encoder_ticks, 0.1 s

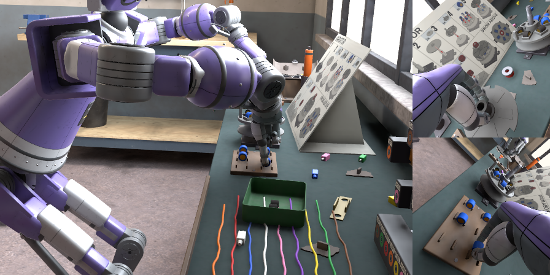R joints 131 63 -102 105 117 -54 -58, 507 -188 30, 14 -1 -99, 6 100 0, 4, tips 15 32 124, 16 58 125, 6 44 72, -10 40 64. L joints 102 85 -54 118 93 -66 3, 474 308 113, 0 0 -100, -87 50 0, 16, tips 14 -30 124, 23 -60 125, 6 -61 125, -10 -43 55. Torso joints 300. Base. Camera 448 -1292 400, -7 96 -29, 100 7 2
3539,2767,888,3241,3374,1439,1392,4,15,32,124,16,58,125,6,44,72,-10,40,64,3209,3016,1431,3394,3102,1299,2086,16,14,-30,124,23,-60,125,6,-61,125,-10,-43,55,300,0,0,2048

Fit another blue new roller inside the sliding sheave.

3547,2768,894,3243,3377,1428,1398,0,16,44,121,18,48,122,6,44,69,-10,40,61,3210,3016,1432,3394,3103,1297,2086,1,18,-49,118,21,-52,122,6,-50,120,-10,-43,55,300,0,0,2048
